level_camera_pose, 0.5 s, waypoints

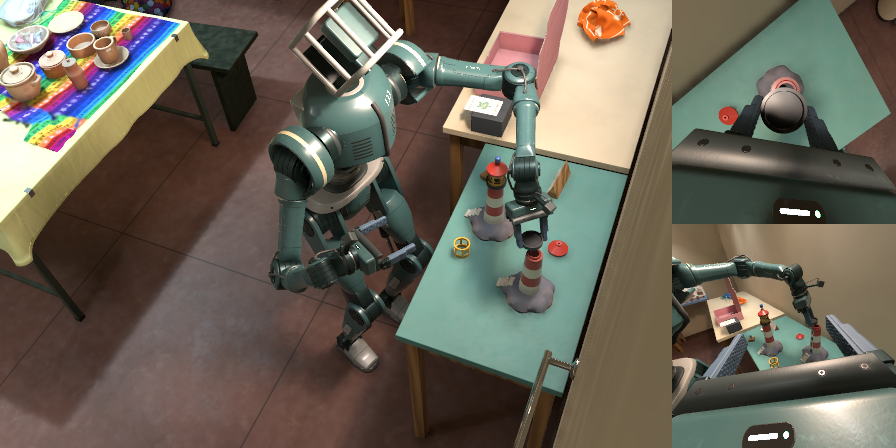R -25 1311 1030, 85 8 52, 53 -11 -84, 110. L 329 1489 1119, 10 94 -34, -97 1 -25, 57. Base. Camera 1713, -10 77 63, 99 13 0
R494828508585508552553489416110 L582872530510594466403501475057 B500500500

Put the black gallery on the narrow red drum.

R494828507 L584874524510594466403501475050
